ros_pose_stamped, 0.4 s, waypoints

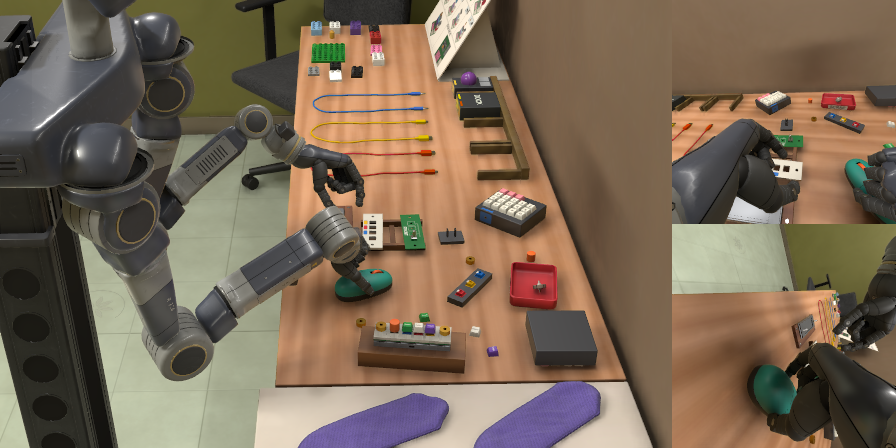R 422 122 29, 48 16 -86, -36 93 -3, 31, tips 13 15 124, 14 77 125, 7 45 63, -10 43 56, -22 42 51. L 399 266 106, 33 -43 -84, -90 -42 -13, 20, tips 15 -23 124, 15 -72 125, 6 -44 74, -10 -41 66, -21 -39 59. Base. Camera 401 -1336 1062, -1 85 -53, 100 0 -2
right_pose: {position: {x: 0.4222, y: 0.1221, z: 0.0292}, orientation: {x: -0.182, y: 0.947, z: 0.035, w: 0.261}}
right_gripper: {position: 0.0310}
right_thumb: {thumb_x: 0.0126, thumb_y: 0.0147, thumb_z: 0.1242}
right_index: {index_x: 0.0137, index_y: 0.0769, index_z: 0.1247}
right_middle: {middle_x: 0.0066, middle_y: 0.0446, middle_z: 0.0625}
right_ring: {ring_x: -0.0103, ring_y: 0.0426, ring_z: 0.0556}
right_little: {little_x: -0.0220, little_y: 0.0419, little_z: 0.0507}
left_pose: {position: {x: 0.3993, y: 0.2661, z: 0.1058}, orientation: {x: 0.801, y: -0.529, z: 0.265, w: 0.093}}
left_gripper: {position: 0.0202}
left_thumb: {thumb_x: 0.0149, thumb_y: -0.0225, thumb_z: 0.1239}
left_index: {index_x: 0.0149, index_y: -0.0718, index_z: 0.1251}
left_middle: {middle_x: 0.0063, middle_y: -0.0436, middle_z: 0.0738}
left_ring: {ring_x: -0.0098, ring_y: -0.0407, ring_z: 0.0657}
left_little: {little_x: -0.0211, little_y: -0.0394, little_z: 0.0595}
base: {forward: 0.0000, left: 0.0000, turn_left: 0.000}

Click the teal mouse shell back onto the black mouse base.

right_pose: {position: {x: 0.4222, y: 0.1220, z: 0.0231}, orientation: {x: -0.180, y: 0.948, z: 0.041, w: 0.258}}
right_gripper: {position: 0.0311}
right_thumb: {thumb_x: 0.0123, thumb_y: 0.0131, thumb_z: 0.1242}
right_index: {index_x: 0.0137, index_y: 0.0787, index_z: 0.1248}
right_middle: {middle_x: 0.0066, middle_y: 0.0446, middle_z: 0.0624}
right_ring: {ring_x: -0.0105, ring_y: 0.0429, ring_z: 0.0552}
right_little: {little_x: -0.0214, little_y: 0.0414, little_z: 0.0511}
left_pose: {position: {x: 0.3994, y: 0.2661, z: 0.1057}, orientation: {x: 0.801, y: -0.529, z: 0.265, w: 0.093}}
left_gripper: {position: 0.0206}
left_thumb: {thumb_x: 0.0150, thumb_y: -0.0224, thumb_z: 0.1239}
left_index: {index_x: 0.0147, index_y: -0.0715, index_z: 0.1251}
left_middle: {middle_x: 0.0061, middle_y: -0.0439, middle_z: 0.0735}
left_ring: {ring_x: -0.0098, ring_y: -0.0406, ring_z: 0.0654}
left_little: {little_x: -0.0209, little_y: -0.0395, little_z: 0.0595}
base: {forward: -0.0001, left: 0.0001, turn_left: 0.001}
